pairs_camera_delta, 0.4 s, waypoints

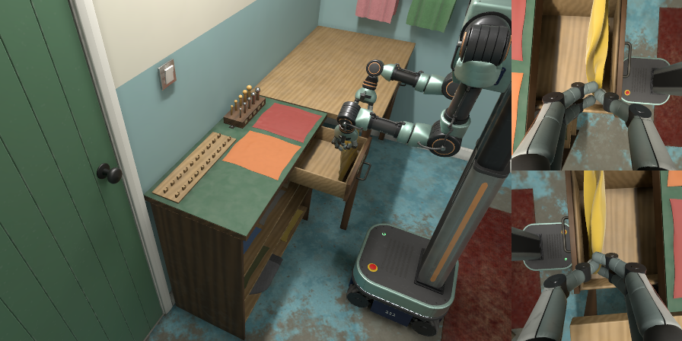R 451 -218 1681, -22 91 36, -88 -34 32, 0, tips 0 -5 144, 12 2 145, -12 7 147. L 358 -96 1541, 14 42 90, 90 32 -29, 0, tips 0 5 143, 12 -6 145, -12 -8 145. Base. Camera 1828, 1 -75 -66

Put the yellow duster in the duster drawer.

R: position x=-75 y=+44 z=+87 rotation rx=+7.3 ry=-0.5 rz=+4.1 grip=+1 thumb thumb_x=+0 thumb_y=+5 thumb_z=-2 index index_x=+0 index_y=-2 index_z=-1 middle middle_x=+0 middle_y=-7 middle_z=-3 | L: position x=-76 y=+43 z=+86 rotation rx=-2.5 ry=-7.6 rz=+4.2 thumb thumb_x=+0 thumb_y=-3 thumb_z=-1 index index_x=+0 index_y=+0 index_z=+0 middle middle_x=+0 middle_y=+4 middle_z=-1 | base forward=+0 left=+0 turn_left=+0.0
